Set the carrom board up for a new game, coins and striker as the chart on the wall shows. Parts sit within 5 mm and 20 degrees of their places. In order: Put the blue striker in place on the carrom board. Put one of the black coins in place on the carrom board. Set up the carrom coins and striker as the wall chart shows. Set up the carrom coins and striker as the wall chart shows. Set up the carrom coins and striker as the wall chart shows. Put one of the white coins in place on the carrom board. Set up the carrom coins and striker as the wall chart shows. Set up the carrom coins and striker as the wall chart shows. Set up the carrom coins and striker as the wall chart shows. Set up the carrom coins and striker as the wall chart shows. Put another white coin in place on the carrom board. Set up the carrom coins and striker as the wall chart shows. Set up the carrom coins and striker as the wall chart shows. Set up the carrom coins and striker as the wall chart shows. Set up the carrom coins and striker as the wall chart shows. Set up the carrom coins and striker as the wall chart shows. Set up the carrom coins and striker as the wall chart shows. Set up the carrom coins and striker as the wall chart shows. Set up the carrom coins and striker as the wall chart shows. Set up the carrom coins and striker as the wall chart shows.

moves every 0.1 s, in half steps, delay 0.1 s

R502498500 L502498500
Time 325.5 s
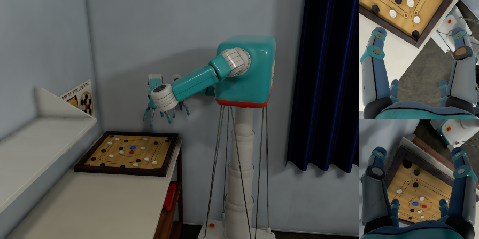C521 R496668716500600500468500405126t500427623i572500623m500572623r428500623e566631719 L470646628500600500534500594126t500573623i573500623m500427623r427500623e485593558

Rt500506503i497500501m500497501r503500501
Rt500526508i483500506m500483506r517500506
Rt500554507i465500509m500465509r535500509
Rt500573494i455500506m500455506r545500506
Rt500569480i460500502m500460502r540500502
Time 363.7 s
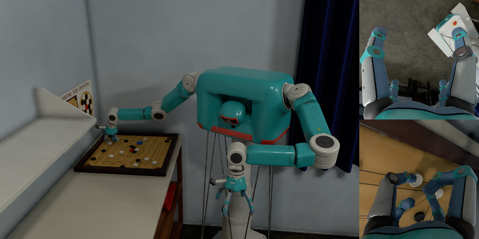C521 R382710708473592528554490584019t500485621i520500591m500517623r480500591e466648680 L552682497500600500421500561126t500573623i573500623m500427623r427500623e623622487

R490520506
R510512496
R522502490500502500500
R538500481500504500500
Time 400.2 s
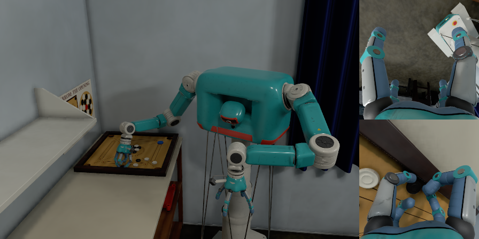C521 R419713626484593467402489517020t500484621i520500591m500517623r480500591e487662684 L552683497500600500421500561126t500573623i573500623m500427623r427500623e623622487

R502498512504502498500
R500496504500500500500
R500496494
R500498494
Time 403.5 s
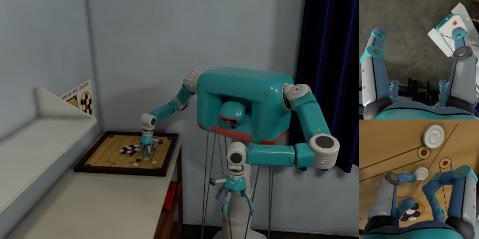C521 R451708651489599497406489467019t500485621i520500591m500517623r480500591e501647709 L552682497500600500421500561126t500573623i573500623m500427623r427500623e623622487

hold
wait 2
R498498500
hold
hold
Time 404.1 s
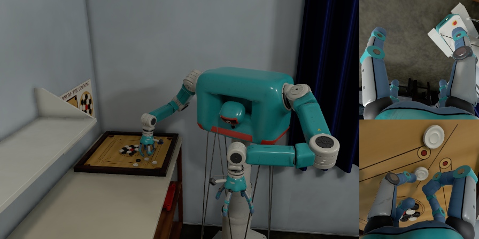C521 R451708651489599497406489468019t500485621i520500591m500517623r480500591e501647709 L552682497500600500421500561126t500573623i573500623m500427623r427500623e623622487

hold
R508504478
R515512460
R514520468
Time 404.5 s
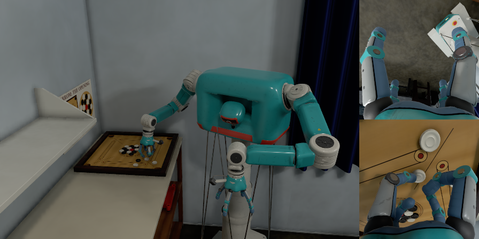C521 R452709648489599496406489468019t500485621i520500591m500517623r480500591e500648708 L552682497500600500421500561126t500573623i573500623m500427623r427500623e623622487

R506522490
R498514510
R492502524
R487498540
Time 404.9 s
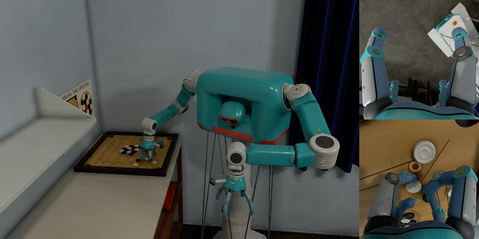C521 R452713647489599496406489468019t500485621i520500591m500517623r480500591e500651706 L552682497500600500421500561126t500573623i573500623m500427623r427500623e623622487

R481498554
R475498570500502500500
R471498582
R471496584
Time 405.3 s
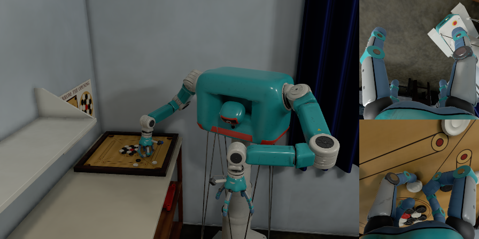C521 R447713662490599497406489468019t500485621i520500591m500517623r480500591e503644712 L552682497500600500421500561126t500573623i573500623m500427623r427500623e623622487

R475496578500498500500
R479498564500496500500
R483498550500492500500
R488498536500492500500
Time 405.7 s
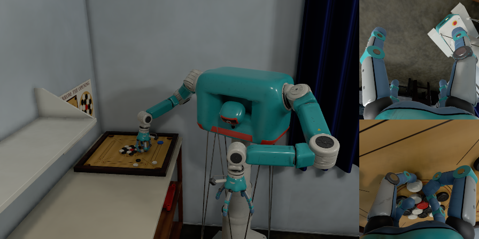C521 R442713675490599496406489466019t500485621i520500591m500517623r480500591e504639716 L552682497500600500421500561126t500573623i573500623m500427623r427500623e623622487

R494498522500492500500
R498498512
hold
R500498500
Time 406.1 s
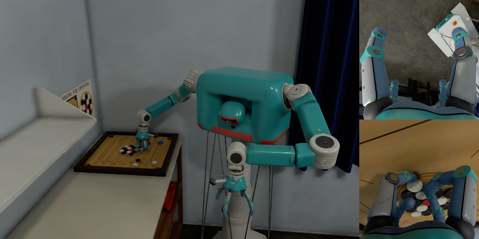C521 R441713680490599496408489462019t500485621i520500591m500517623r480500591e504636718 L552682497500600500421500561126t500573623i573500623m500427623r427500623e623622487

hold
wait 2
R502486498
R502474494500502500500
R500474476500510500500
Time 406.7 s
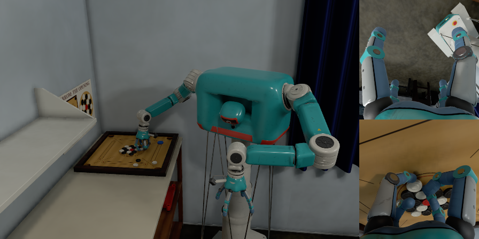C521 R441711679490599496408489462019t500485621i520500591m500517623r480500591e504635718 L552682497500600500421500561126t500573623i573500623m500427623r427500623e623622487

R497480454500522500500
R497490432500532500500
R495496416500540500500
R495498410500544500500
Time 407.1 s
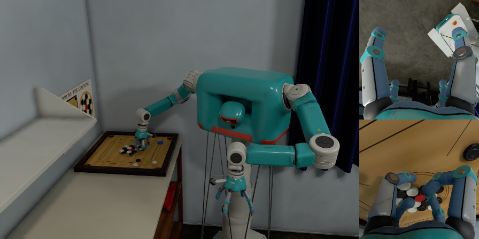C521 R441708668489599498403489480019t500485621i520500591m500517623r480500591e500642712 L552682497500600500421500561126t500573623i573500623m500427623r427500623e623622487

R495498414500542500500
R497496424500536500500
R497496444500528500500
R498498470500516500500
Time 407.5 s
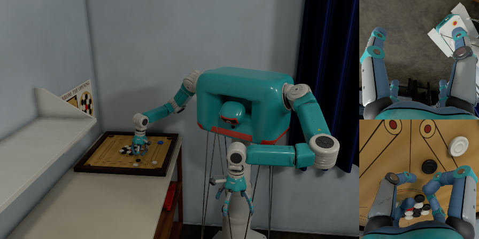C521 R440708652489599501401489506019t500485621i520500591m500517623r480500591e495651703 L552683497500600500421500561126t500573623i573500623m500427623r427500623e623622487

R500500490
R502498500
hold
R500498498
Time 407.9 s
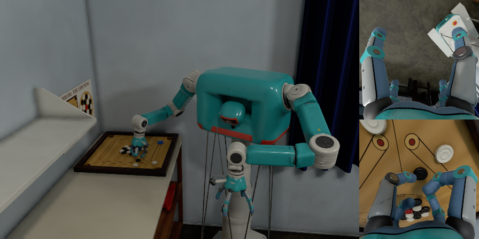C521 R439708648489599502401489513019t500485621i520500591m500517623r480500591e493653700 L552682497500600500421500561126t500573623i573500623m500427623r427500623e623622487

R498506478
R495512460
R496518468
R500522490
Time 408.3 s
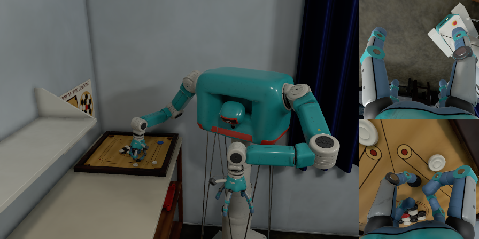C521 R439710642489599502401489513019t500485621i520500591m500517623r480500591e491655697 L552683497500600500421500561126t500573623i573500623m500427623r427500623e623622487

R502514510
R504502522498496500500
R504498536498492500500
R505498548500486500500
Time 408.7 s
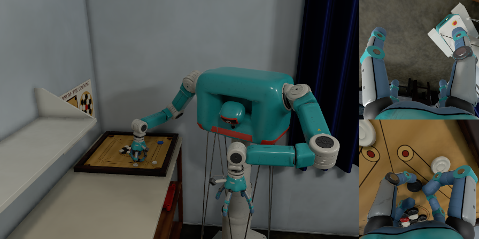C521 R439713645490599501401489511019t500485621i520500591m500517623r480500591e492656697 L552683497500600500421500561126t500573623i573500623m500427623r427500623e623622487

R505498566500476500500
R505496576500470500500
R501498578500464500500
R497498568500462502500
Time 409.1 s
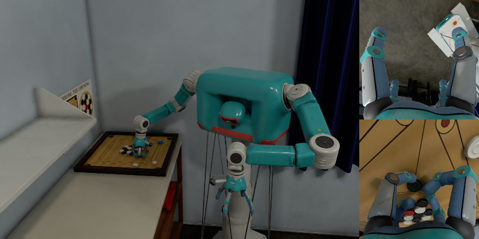C521 R440713659490599499401489492019t500485621i520500591m500517623r480500591e497648706 L552682497500600500421500561126t500573623i573500623m500427623r427500623e623622487

R493498556500462500500
R493496546500466500500
R492498534500476500500
R496498520500484500500
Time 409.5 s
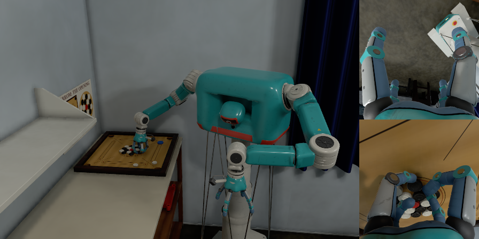C521 R439713670490599496406489467019t500485621i520500591m500517623r480500591e499639714 L552682497500600500421500561126t500573623i573500623m500427623r427500623e623622487

R498498510
hold
R500498500
hold
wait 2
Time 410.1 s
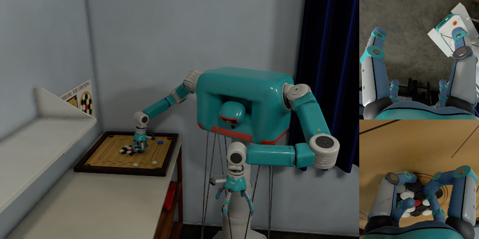C521 R438713672490599496408489462019t500485621i520500591m500517623r480500591e498637715 L552682497500600500421500561126t500573623i573500623m500427623r427500623e623622487

R502486498
R506476494500498500500
R520474476500492500500
R535480454500484500500
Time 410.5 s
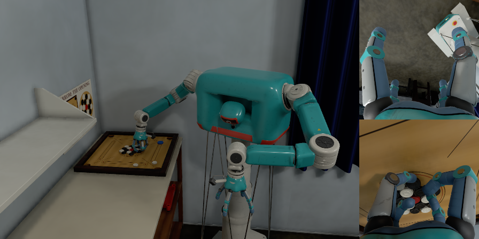C521 R440709670490599496409489460019t500485621i520500591m500517623r480500591e499636716 L552682497500600500421500561126t500573623i573500623m500427623r427500623e623622487

R553488433500474500500
R565494417500468500500
R569498411500468500500
R567498413500468500500
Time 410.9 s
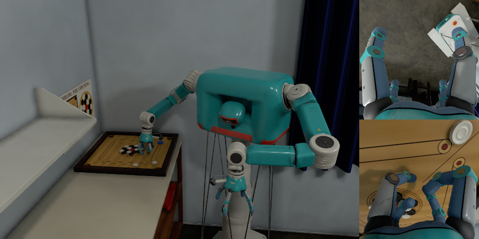C521 R451708655491599494418489444019t500485621i520500591m500517623r480500591e498637715 L552682497500600500421500561126t500573623i573500623m500427623r427500623e623622487

R559498425500472500500
R545498443500480500500
R526498468500488498500
hold
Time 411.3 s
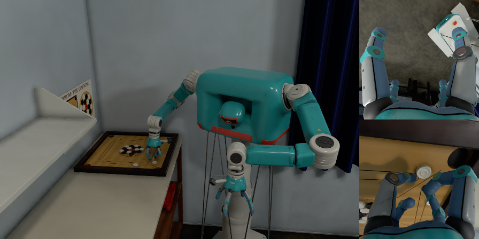C521 R462708641492599493430489430019t500485621i520500591m500517623r480500591e495642710 L552683497500600500421500561126t500573623i573500623m500427623r427500623e623622487

hold
hold
R516506486498500500500
R530514472496500498500
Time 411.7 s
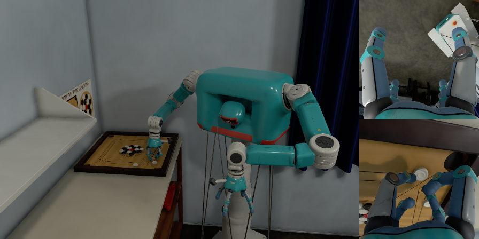C521 R463708640493599493430490429019t500485621i520500591m500517623r480500591e494643710 L552682497500600500421500561126t500573623i573500623m500427623r427500623e623622487

R524518476
R508520492
R494516508502500502500
R484504516
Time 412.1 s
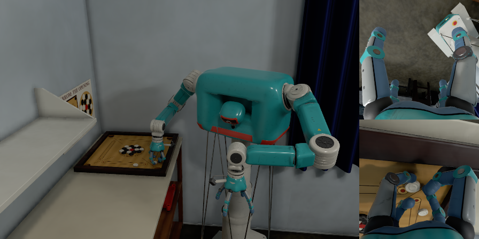C521 R466713636493599491430489429019t500485621i520500591m500517623r480500591e496647707 L552683497500600500421500561126t500573623i573500623m500427623r427500623e623622487

R472498526
R463496539
R453498549
R443498559
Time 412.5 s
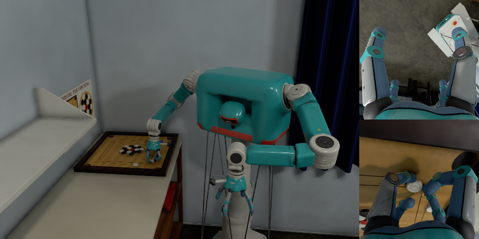C521 R460713643493599492430489429019t500485621i520500591m500517623r480500591e495644709 L552682497500600500421500561126t500573623i573500623m500427623r427500623e623622487

R437498563
R435498563
R439496559
R447496553
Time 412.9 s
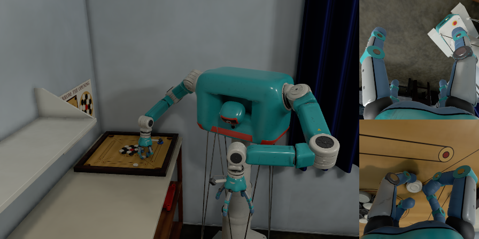C521 R446713656493599492430489429019t500485621i520500591m500517623r480500591e492636713 L552682497500600500421500561126t500573623i573500623m500427623r427500623e623622487

R459498543
R466498534
R478498522
R486498514
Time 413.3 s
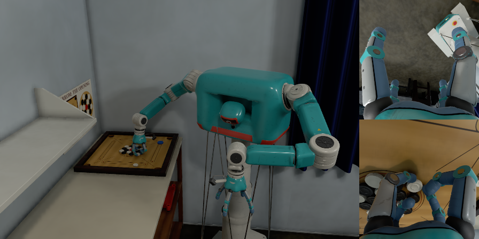C521 R437713665493599492430489429019t500485621i520500591m500517623r480500591e490632715 L552682497500600500421500561126t500573623i573500623m500427623r427500623e623622487

hold
R498498502
hold
hold
